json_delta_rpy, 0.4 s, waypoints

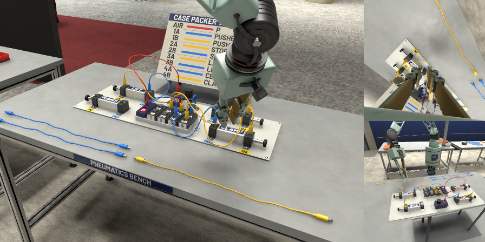R 875 -552 156, 44 19 -88, -66 73 -17, 21. Camera 128 -725 567, 80 34 -49, 41 -91 3

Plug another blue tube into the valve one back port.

{"arm": {"position": {"x": -22.3, "y": 117.8, "z": -6.5}, "rotation": {"roll": -19.3, "pitch": 15.1, "yaw": 9.0}}}
